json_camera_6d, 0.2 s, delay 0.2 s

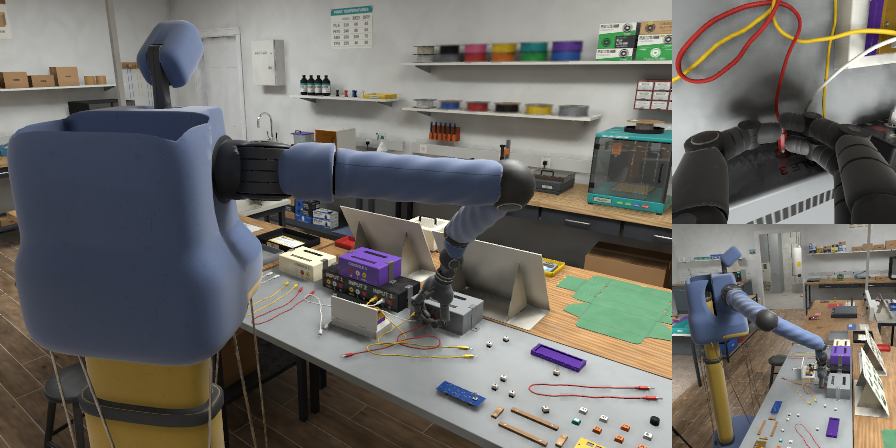R 310 333 1803, -22 85 48, -64 -49 59, 0, tips 0 -14 159, 15 3 160, -15 12 160. Base. Camera 890, -1 -95 -30
{"arm": {"position": [0.310, 0.333, 1.803], "rotation": [-0.734, 0.175, -0.657, -0.642, -0.495, 0.586], "gripper": 0.000, "thumb": [0.000, -0.014, 0.159], "index": [0.015, 0.003, 0.160], "middle": [-0.015, 0.012, 0.160]}, "base": [0.000, 0.000, 0.000]}

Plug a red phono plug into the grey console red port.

{"arm": {"position": [0.314, 0.331, 1.808], "rotation": [-0.735, 0.177, -0.655, -0.641, -0.496, 0.585], "gripper": 0.000, "thumb": [0.000, 0.002, 0.149], "index": [0.015, -0.008, 0.153], "middle": [-0.015, -0.002, 0.153]}, "base": [0.000, 0.000, 0.000]}
